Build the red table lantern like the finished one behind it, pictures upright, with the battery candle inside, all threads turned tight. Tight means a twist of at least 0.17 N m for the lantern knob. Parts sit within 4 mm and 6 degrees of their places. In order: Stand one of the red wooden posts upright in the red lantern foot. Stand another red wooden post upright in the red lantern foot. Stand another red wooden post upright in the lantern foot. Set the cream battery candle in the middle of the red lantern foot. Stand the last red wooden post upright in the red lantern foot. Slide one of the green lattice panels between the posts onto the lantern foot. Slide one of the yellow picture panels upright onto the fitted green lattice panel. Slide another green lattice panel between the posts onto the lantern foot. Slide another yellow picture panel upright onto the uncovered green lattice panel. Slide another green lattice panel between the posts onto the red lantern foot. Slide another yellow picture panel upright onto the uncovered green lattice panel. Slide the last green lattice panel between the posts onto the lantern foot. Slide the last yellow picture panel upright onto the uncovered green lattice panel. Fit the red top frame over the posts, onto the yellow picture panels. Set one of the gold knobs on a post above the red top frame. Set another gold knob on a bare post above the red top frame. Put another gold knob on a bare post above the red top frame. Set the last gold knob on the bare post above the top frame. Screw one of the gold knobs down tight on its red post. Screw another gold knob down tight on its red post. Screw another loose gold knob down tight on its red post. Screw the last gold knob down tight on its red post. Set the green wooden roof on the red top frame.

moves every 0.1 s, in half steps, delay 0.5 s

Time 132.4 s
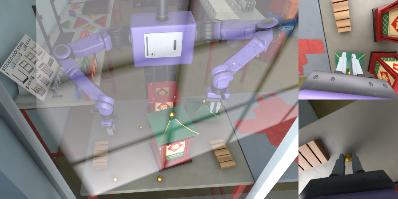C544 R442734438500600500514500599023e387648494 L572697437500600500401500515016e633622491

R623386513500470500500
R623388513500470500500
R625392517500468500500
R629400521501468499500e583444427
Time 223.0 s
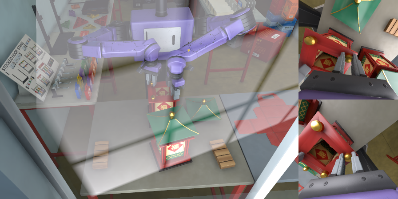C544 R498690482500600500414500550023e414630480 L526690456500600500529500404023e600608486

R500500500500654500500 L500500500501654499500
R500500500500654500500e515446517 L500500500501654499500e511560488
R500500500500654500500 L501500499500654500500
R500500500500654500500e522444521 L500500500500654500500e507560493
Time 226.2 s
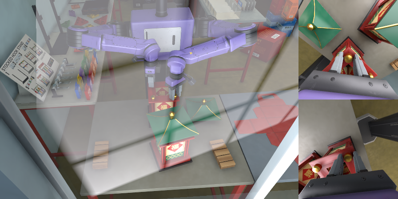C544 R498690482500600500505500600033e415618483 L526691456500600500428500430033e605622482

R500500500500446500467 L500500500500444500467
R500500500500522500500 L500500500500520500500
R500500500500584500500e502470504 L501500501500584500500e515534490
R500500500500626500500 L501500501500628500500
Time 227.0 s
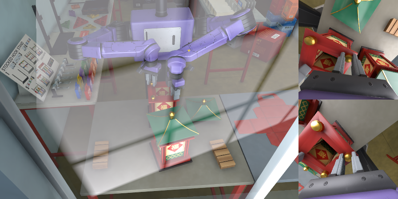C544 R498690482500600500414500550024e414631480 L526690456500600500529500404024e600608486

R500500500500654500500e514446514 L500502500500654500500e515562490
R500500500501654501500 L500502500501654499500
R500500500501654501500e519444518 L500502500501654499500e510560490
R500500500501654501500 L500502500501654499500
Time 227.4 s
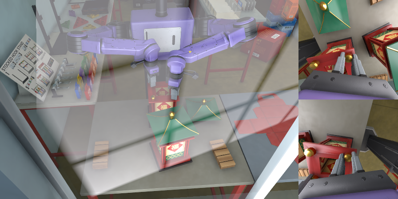C544 R498690482500600500472500596024e414623481 L526690456500600500455500411024e603616483

R501500501500654500500e522442524 L501502501500654500500e507560493
R501500501500654500500 L501502501500654500500
R501500501500654500500e526442528 L501502501500654500500e503558494
R500500500500654500500 L500502500501652499500
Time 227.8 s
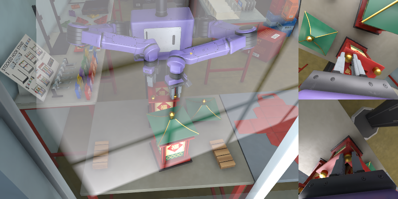C544 R498690482500600500552500585024e416615484 L526690456500600500404500474024e606625481

R500500500500654500500e533440532 L500502500501652499500e498558496
R500500500500654500500 L500502500501654499500
R500500500500646500500 L500502500500646500500e496558499
R500500500500608500500 L500502500500608500500
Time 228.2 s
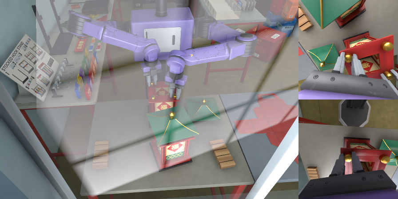C544 R498690482500600500598500519024e419605487 L526690456500600499416500553024e607634480

L500502500500564500500
hold
hold
hold
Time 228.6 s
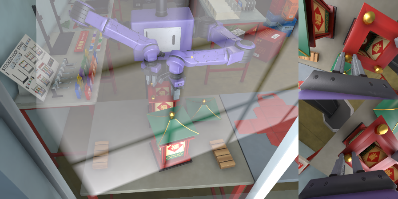C544 R498690482500600500580500440024e424595492 L526690456500600500482500598024e607642479

hold
R500500500501454501510 L500502500500452500510
R500500500501408501509 L500502500500406500500e506466500
R500500500500368500500 L500500500501366501500
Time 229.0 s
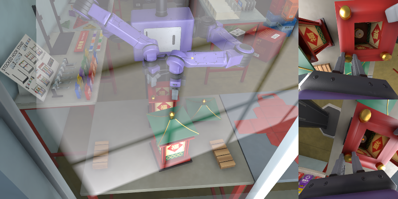C544 R498690482500600500553500415024e429589497 L526691456500600499519501598024e606647479

R499500499500354500500e460562461 L500498500501352501500e506450503
R499500499499350499500 L500498500499348501500
R500500500500348500500e465566464 L501498501500346500500e502450504
R500500500500346500500 L500500500500346500500
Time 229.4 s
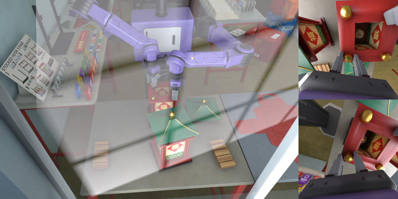C544 R498690482500600500561500421033e428589497 L526691456500600500511500599034e606647479

R500500500500346500500e474566469 L500500500500346500500e497450506
R500500500500346500500 L500500500500346500500
R500502500500346500500e478564474 L500498500500346500500e495448509
R500502500500346500500 L500498500500346500500
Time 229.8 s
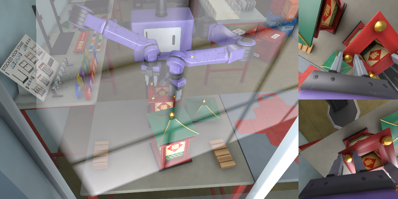C544 R497690482500600500599500486033e423598491 L526691456500600500437500578034e607639480

R500500500500346500500e484562479 L500498500500346500500e492448509
R500500500500348500500 L500500500500348500500
R500500500500348500500e487560482 L500500500499348501500e486446512
R500500500499348499500 L500500500500346500500
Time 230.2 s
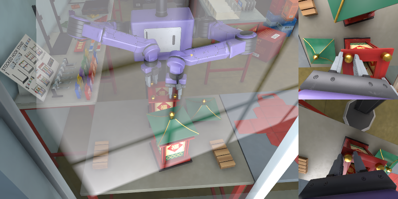C544 R498690482500600500577500564033e418608486 L526691456500600500400500506034e606631480

R500500500499346499500e491558486 L500500500500346500500e482444516
R500500500500346500500 L500498500500346500500
R500502500500354500500e494554489 L500498500500354500500e478448517
R500500500500392500500 L500498500500392500500
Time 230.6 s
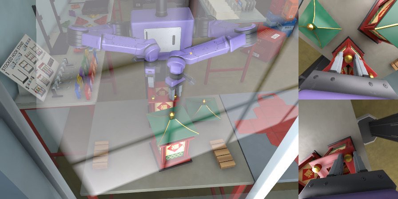C544 R498690482500600500505500600033e416617483 L526691456500600500428500431034e605622482

R500500500500444500467 L500500500500444500466
R500500500500520500500 L500500500500520500500
R500500500500584500500e503472506 L501500501500584500500e517536488
R500500500500628500500 L501500501500628500500
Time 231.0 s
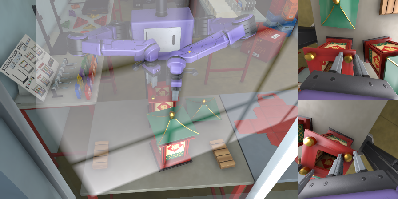C544 R498690482500600500430500571033e414626481 L526691456500600500503500400034e602613484

R500500500500646500500e506452511 L500500500500646500500e525560482
R500500500500652500500 L500500500500652500500
R500500500500654500500e510448513 L500500500500654500500e519562485
R500500500500654500500 L500500500500654500500
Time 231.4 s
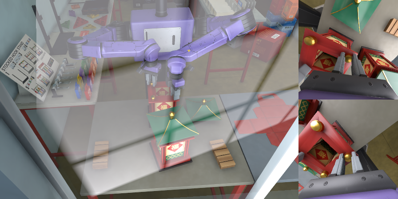C544 R498690482500600500413500550024e414630480 L526691456500600500529500404024e600608486

R500500500500654500500e513446515 L500500500500654500500e515560487
R500500500500654500500 L500500500500654500500
R500500500500654500500e519444518 L501500501500654500500e510558493
R500500500501654501500 L501500501501654499500
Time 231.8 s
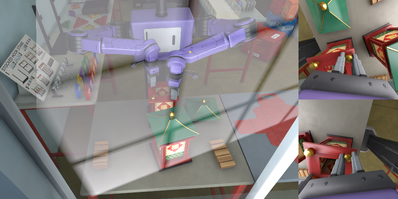C544 R498690482500600500472500596024e414623481 L526691456500600500455500411024e603616483

R501500501501654501500e523442522 L501500501501654499500e505558491
R501500501500654500500 L500502500501654499500
R501500501500654500500e528440529 L500502500500654500500e503558494
R500500500500654500500 L500500500500652500500
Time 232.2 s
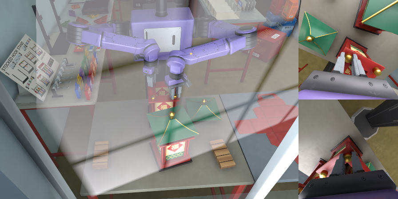C544 R498690482500600500552500585024e416614484 L526691456500600499404500474024e606625481

R500500500500654500500e535440536 L501500501500652500500e500558497
R500500500500654500500 L501502501500654500500
R500500500500646500500e540442539 L501502501500646500500
R500500500500608500500 L500502500501608499500
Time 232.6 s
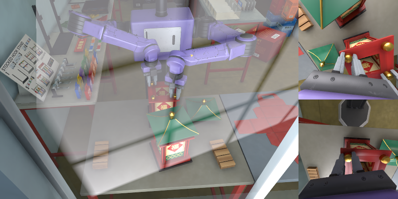C544 R498690482500600500598500519024e420604487 L526691456500600500416500553024e607634480

R500500500500554500510 L500500500501556499510
R500500500500478500500e494510492 L500500500501480499509e499496499
R500500500500416500500e473538474 L500500500500416500500
R500500500500374500500 L500500500500372500500
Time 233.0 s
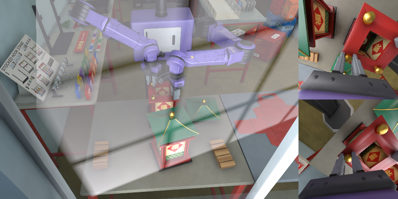C544 R498690482500600500580500440024e425594493 L526691456500600499482501598024e607642480

R499500499500354500500e460564461 L500500500499354501500
R499500499499348501500e462566461 L500500500500348500500
R500500500500346500500 L500500500499348501500
R500500500500346500500e468566467 L500500500501346501500e499448504
